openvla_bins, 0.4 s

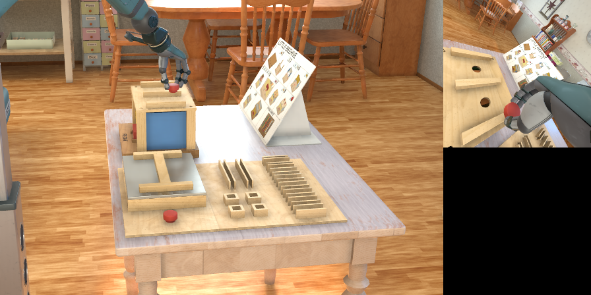R -145 -191 2022, -2 93 37, 72 -24 65, 28, tips 15 24 124, 24 67 125, 6 68 125. Base. Camera 804, 2 -93 -37

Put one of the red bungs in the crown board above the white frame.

107 139 163 128 116 123 36 127 127 128 128 128 128 128 128 128 128 128 128
